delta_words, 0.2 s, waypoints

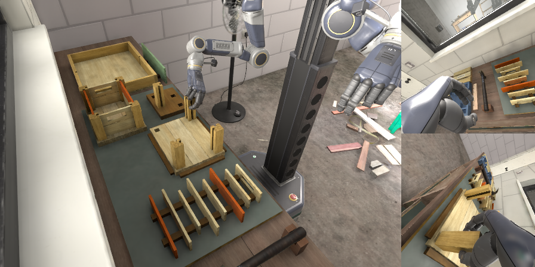R -49 648 877, -43 88 -19, 44 2 -90, 31, tips 13 22 124, 24 67 125, 6 68 125, -10 43 56, -22 42 51. L 331 355 471, -12 99 0, 65 8 76, 24, tips 15 -27 124, 24 -66 125, 7 -66 125, -10 -40 66, -22 -39 60. Base. Camera 1550, -1 68 73, 100 1 0

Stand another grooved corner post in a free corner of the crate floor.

R left 1 down 1 away 1 tipaway 0 close 14t500501500i500500500m500500500r500500500l500499501 L right 0 tipaway 0 close 1t500499499i500500500m500500500r500500500l500500499 B500500500
